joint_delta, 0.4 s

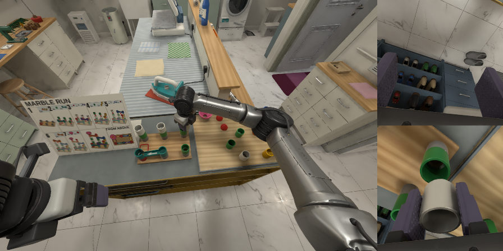R joints 71 27 -73 93 73 -99 28, 550 -111 138, -1 0 -100, 55 -83 0, 38. L joints 107 55 -79 142 116 -98 89, 300 205 339, 0 0 -100, 0 -100 0, 94. Torso joints 401. Base. Head -18 57. Camera 226 -21 657, 51 -17 -84, -31 -95 0

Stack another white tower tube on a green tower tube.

R508472499461494503493490 L500501500500500500499500 B500500500
